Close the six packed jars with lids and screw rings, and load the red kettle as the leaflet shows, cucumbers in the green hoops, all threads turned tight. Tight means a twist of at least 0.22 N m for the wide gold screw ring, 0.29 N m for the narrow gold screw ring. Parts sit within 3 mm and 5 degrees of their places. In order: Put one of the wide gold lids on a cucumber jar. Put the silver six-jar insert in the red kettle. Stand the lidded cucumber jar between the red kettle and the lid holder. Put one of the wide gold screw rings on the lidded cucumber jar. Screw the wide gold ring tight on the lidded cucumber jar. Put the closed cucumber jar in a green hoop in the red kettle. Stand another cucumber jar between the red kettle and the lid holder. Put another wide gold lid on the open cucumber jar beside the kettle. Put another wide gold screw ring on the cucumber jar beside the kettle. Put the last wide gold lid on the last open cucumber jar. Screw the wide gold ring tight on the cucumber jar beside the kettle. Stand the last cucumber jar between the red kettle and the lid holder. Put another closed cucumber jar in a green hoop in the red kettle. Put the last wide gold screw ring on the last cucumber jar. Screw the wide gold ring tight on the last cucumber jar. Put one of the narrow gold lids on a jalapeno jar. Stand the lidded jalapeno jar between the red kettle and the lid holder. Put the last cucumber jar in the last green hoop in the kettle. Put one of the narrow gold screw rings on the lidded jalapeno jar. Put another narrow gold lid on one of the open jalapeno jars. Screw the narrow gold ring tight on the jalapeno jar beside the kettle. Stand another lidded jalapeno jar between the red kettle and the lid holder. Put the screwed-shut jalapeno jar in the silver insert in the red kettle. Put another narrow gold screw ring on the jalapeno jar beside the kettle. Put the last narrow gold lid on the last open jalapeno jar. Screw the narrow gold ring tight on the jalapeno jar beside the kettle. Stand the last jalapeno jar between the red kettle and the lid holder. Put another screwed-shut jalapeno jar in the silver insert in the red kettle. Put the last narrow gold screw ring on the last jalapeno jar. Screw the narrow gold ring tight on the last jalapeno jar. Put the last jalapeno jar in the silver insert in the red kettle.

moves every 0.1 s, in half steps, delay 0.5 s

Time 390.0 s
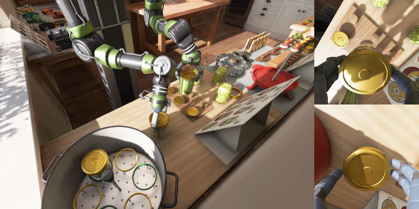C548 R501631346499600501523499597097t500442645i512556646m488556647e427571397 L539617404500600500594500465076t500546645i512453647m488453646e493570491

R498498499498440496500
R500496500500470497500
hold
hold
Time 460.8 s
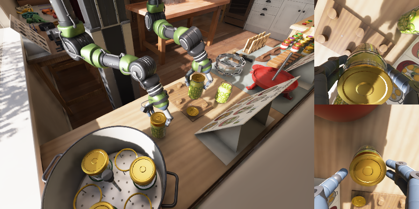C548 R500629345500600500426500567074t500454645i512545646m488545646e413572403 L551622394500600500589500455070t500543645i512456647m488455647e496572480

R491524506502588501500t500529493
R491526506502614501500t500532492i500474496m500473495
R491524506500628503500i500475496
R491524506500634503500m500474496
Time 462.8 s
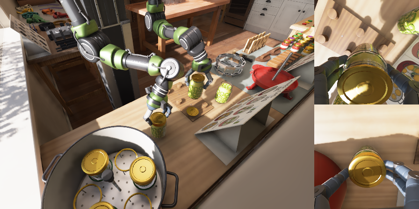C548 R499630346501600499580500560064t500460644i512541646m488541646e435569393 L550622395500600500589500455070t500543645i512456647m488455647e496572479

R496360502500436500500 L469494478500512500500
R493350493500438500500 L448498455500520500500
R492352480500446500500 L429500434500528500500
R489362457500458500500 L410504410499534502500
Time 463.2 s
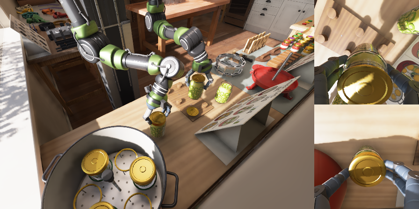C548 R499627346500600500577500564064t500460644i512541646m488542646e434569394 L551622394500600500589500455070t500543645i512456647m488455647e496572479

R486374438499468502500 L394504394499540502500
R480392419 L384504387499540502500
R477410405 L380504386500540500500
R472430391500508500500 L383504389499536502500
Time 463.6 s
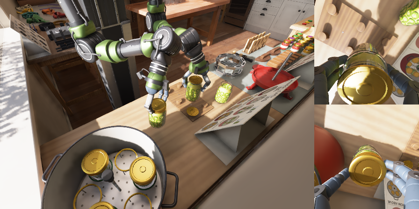C548 R498604345500600500550499587064t500460644i512541646m488542646e431570395 L545622389500600500585500448070t500543645i512456647m488455647e497572479

R470446377498520499500 L388504395499534502500
R468462363498534499500 L403510408499528502500
R466476352498546499500 L417518423497522500500
R466488349499554502500 L436534442497516500500
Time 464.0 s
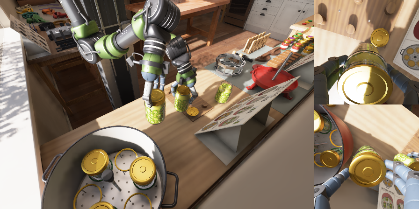C548 R497586336500600500534500594064t500460644i512541646m488542646e436569391 L530624374500600501573500432070t500543645i512456647m488455647e500572470

R466502352499556502500 L451546455499512502500
R469518362497546500500 L470552473
R472532371497534500500 L483550486499504502500
R475550388 L494540498
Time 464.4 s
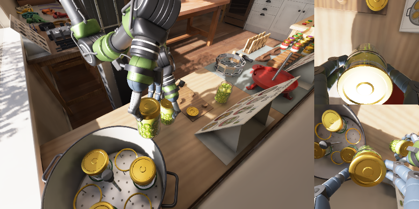C548 R491576312500600501546499589064t500460644i512541646m488542646e442564379 L509627353500600501557501418070t500543645i512456647m488455647e500571456

R478566408498506499500 L499528502
R483586428498498499500
R489602447497494498500
R493620465 L499496504
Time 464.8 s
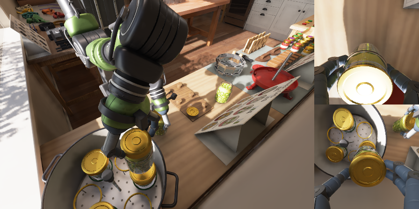C548 R486578286500600501570499571064t500460644i512541646m488542646e448555362 L501635345500600501551501414070t500543645i512456647m488455647e498569447

R496630482
R499628494
R502616504
R503590507
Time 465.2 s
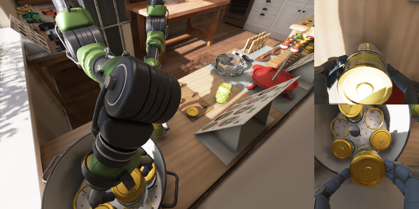C548 R482591269499600501573499568064t500460644i512541646m488542646e448549352 L501641345500600500550500414070t500543645i512456647m488455647e498568445

R504562508
R503532507
hold
hold
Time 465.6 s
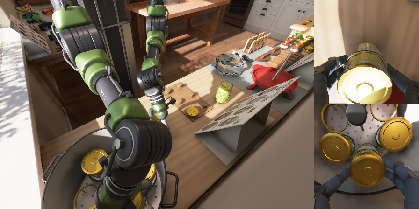C548 R481611264500600501572499569064t500460644i512541646m488542646e447548350 L501641345500600500550500414070t500543645i512456647m488455647e498568445

hold
hold
R501500506
R503506507
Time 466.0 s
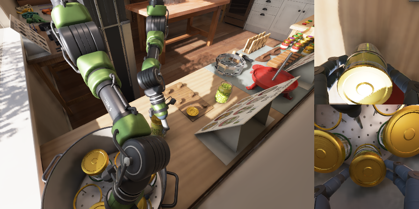C548 R481625265500600501572499569064t500460644i512541646m488542646e449545348 L501641345500600500550500414070t500543645i512456647m488455647e498568445

R500508507
R501504506
R499500504
hold
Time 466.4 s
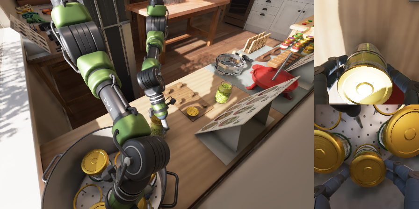C548 R481625265500600500572500570064t500460644i512541646m488542646e449545348 L501641345500600500550500414070t500543645i512456647m488455647e498568445

hold
hold
R499502504t500523495i500480497m500479497 L502498501t500476496i500520497m500520497
R499498504t500508499i500493499m500493499 L502496501t500492500i500507500m500507500
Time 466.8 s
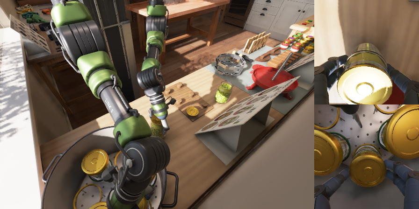C548 R482627265500600500572500570064t500460644i512542646m488542646e449544347 L501641345500600500550500414070t500543645i512456647m488455647e498568445

R499488504t500499500i500501500m500501500 L500486503t500501500i500499500m500499500
R499474504t500498500i500502500m500502500 L500472503t500502500i500498500m500498500
R499446504t500498500i500503500m500503500 L500448503t500503500i500497500m500497500
R496420509t500497500i500504500m500504500 L500424503t500504500i500497500m500497500
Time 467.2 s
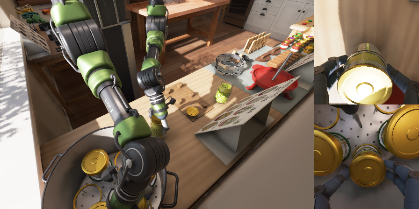C548 R481628265501600500572499570064t500460644i512541646m488542646e450544347 L501641345500600500550500414070t500543645i512456647m488455647e498568445

R483406520t500495500i500503500m500503500 L499394504i500497500m500497500
R463406535t500496501m500501500 L499368504t500504500i500499500m500499500
R436422555 L500350503m500501500
R409440575m500499500 L500344503501502498500
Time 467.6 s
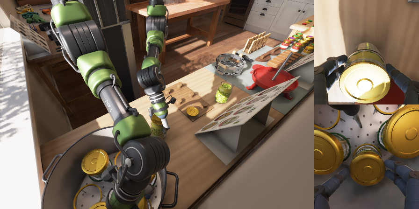C548 R481626265501600500572499570069t500457644i512544646m488544646e449544347 L501638345500600500550500414075t500545645i512453647m488452647e498568445

R390458591502498501500 L503350500
R377470601 L509360494
R374476606502496501500 L525380486502498501500
R371480607502496501500 L542398476502494501500
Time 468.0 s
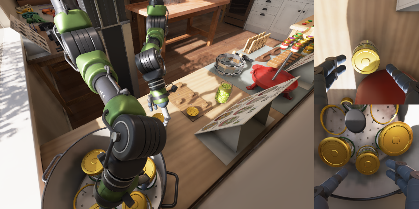C548 R478610268501600500572500570076t500453645i512546646m488547646e445551353 L501620345500600500550500414082t500549645i512451647m488450647e498569447

R372484605 L565424465500490500500
R376492603 L582446458500486500500
R385506597 L600474454500484500500
R396520590 L609496455500482500500
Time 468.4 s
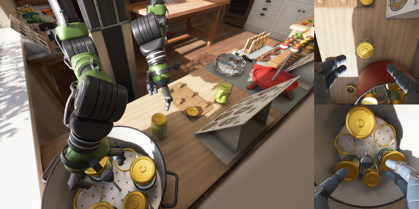C548 R462603281501600499571500570077t500453645i512546646m488546646e433563368 L501597344500600500550499413082t500550645i512451647m488451647e498567442

R408538579500502503500 L610520464500484500500
R418556569 L606538476500484500500
R435576556 L598554494498486499500
R447592546 L591566511498486499500
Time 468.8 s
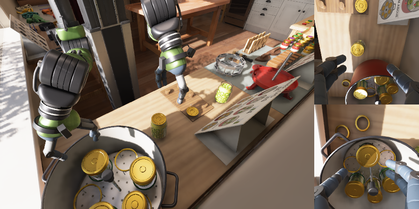C548 R440601298501600500570500571076t500453645i512546646m488546646e420571387 L511583339500600500554500416082t500550645i512451647m488451647e500563432

R464608533500498500500 L582580537498488499500
R475622524500496500500 L573590560498488499500
R488632513500494500500 L556596590500488497500
R494632508499494502500 L540596608500490497500
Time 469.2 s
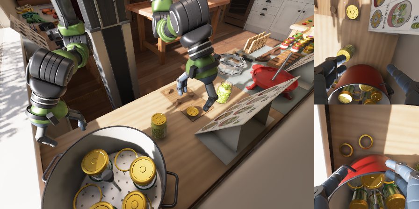C548 R422608313500600500570500571076t500453645i512546646m488546646e413572405 L531586331499600501563501422082t500550645i512451647m488451647e507559425

R499610504 L523596622498490499500
R499580504497496500500 L509596627500492500500
R500544503 L499600625500492500500
L492602617500494500500
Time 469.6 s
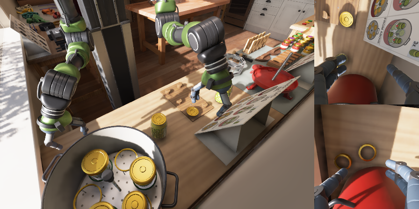C548 R416624318500600501570499572076t500453645i512546646m488546646e411571415 L544598336499600500568501427082t500550645i512451647m488451647e511562430

L490606596
L491602575500496500500
L494588545
L495568524
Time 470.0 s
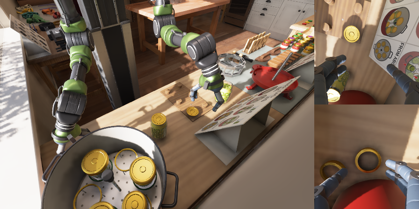C548 R415646319500600500567500574076t500453645i512546646m488546646e411571415 L549617358500600500573500431082t500550645i512451647m488451647e508569448

L496542509
hold
hold
hold
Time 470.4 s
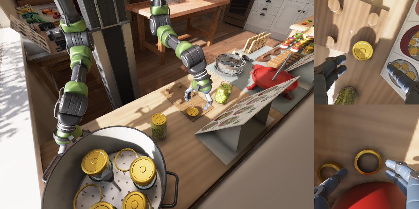C548 R415647319500600500567500574076t500453645i512546646m488546646e411571415 L548635374500600500575500433082t500550645i512451647m488451647e503572464

hold
hold
hold
L502498501
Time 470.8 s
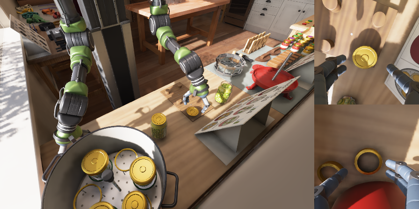C548 R415647319500600500567500574076t500453645i512546646m488546646e411571415 L548642375500600500575500434082t500550645i512451647m488451647e502572466

R502498501
L502498501
hold
hold
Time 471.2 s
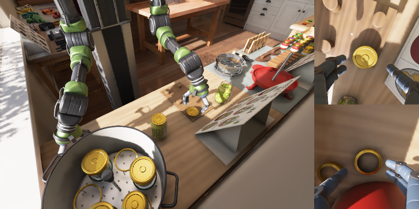C548 R415647319500600500567500574076t500453645i512546646m488546646e411571415 L547642375500600500575500434082t500550645i512451647m488451647e502572466

L500500503
hold
R500508503t500497500i500503500m500503500
R500524507
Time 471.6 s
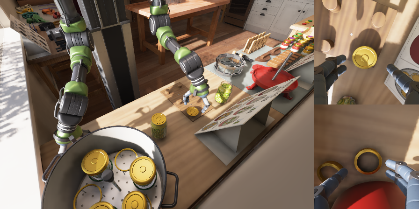C548 R416647319500600500567500574076t500453645i512546646m488546646e411571415 L548642375500600500575500434082t500550645i512451647m488451647e502572466

R500538507t500497500
R498544506
R499540502
R499532502
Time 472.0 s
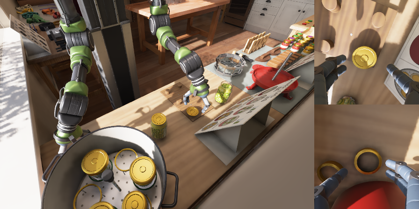C548 R416647319500600500567500574077t500453645i512546646m488546646e411571415 L548642375500600500575500434082t500550645i512451647m488451647e502572466

R499520502
R500510503
hold
hold
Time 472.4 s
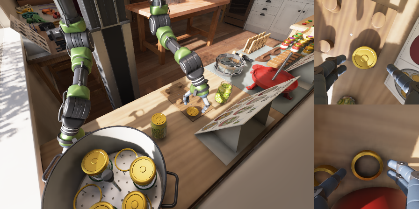C548 R416652320500600500567500574082t500450645i512549646m488549646e411572414 L548642375500600500575500434082t500550645i512451647m488451647e502572466

hold
Rt500504500i500495500m500495500 L498514503t500498500i500502500m500502500
Rt500512500i500488500m500488500 L494532505502500501500t500497500m500501500
Rt500512500i500488500m500488500 L494544505t500498500m500501500
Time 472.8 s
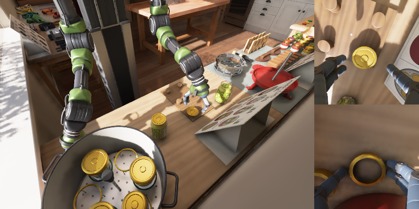C548 R416657320500600500567500574082t500450645i512549646m488549646e411572413 L548642375500600500575500434082t500550645i512451647m488451647e502572466

Rt500512500i500488500m500488500 L495546504t500497500i500502500m500502500
Rt500505500i500497500m500497500 L498538503t500500501i500501500m500501500
R499496502t500517498i500488499m500488499 L499528502t500501500
R499484502t500529493i500479496m500479496 L499514502t500501500
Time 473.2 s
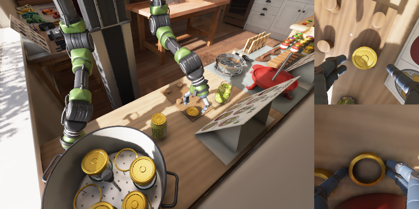C548 R416657320500600500567500574078t500451645i512547646m488547646e411572413 L548643375500600500575500434081t500550645i512452647m488452647e502572466

R499468502t500532492i500476496m500476496
R499440502t500532491i500473494m500473494
R499414502500498500500
R499384502500494500500t500531492
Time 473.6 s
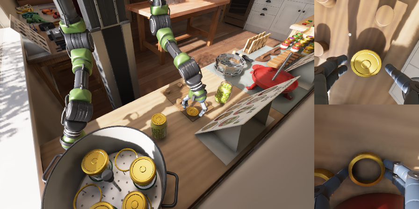C548 R416657320500600500567500574067t500457646i512541647m488541647e411572413 L547651376499600501575501434077t500548646i512453647m488453647e503572464

R500362503500492500500
R502346501500486500500
R502342504501484498500
R509348504503478500500
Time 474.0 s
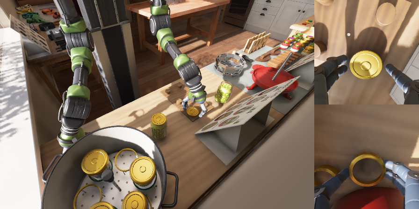C548 R416650320500600500567500574064t500460645i512541647m488541647e411571414 L547652376499600501575501434078t500548646i512453647m488453647e503572464

R519360508502474501500
R536378511502466501500
R554394517500460500500
R574416524501452498500
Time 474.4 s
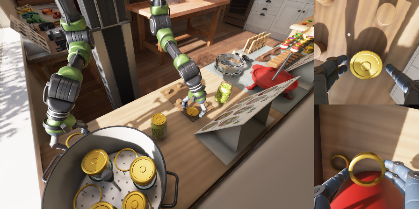C548 R416627320500600499563501578064t500460645i512541647m488541647e410571418 L547652376499600501575501434078t500548646i512453647m488453647e503572464

R594438531501444498500
R607464536501438498500
R620484539500432500500
R630504542501428498500
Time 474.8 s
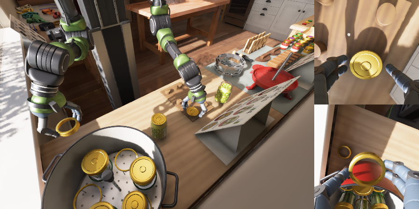C548 R420603321500600500549500587064t500460645i512541647m488541647e410571418 L547652376499600501575501434078t500548646i512453647m488453647e503572464

R639520543501424498500
R645532545501424498500
R648538545501424498500
R649538546500428497500
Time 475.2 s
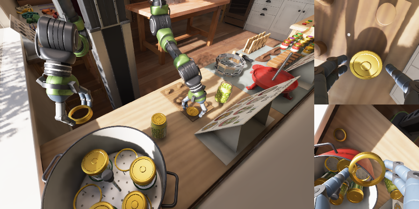C548 R436593326499600500518500598064t500460645i512541647m488541647e408571416 L547652376499600501575501434078t500548646i512453647m488453647e503572464

R649540546501432496500
R646546547502440497500
R639554543502448497500
R616570537501460498500
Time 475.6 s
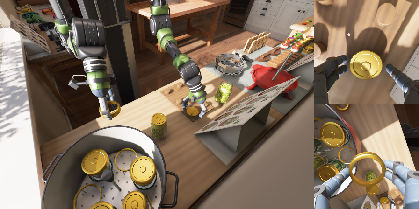C548 R460596333499600500473500596064t500460645i512541647m488541647e405571414 L547652376499600501575501434078t500548646i512453647m488453647e503572464

R588582529500470497500
R552580517
R525568510500492497500
R506542505
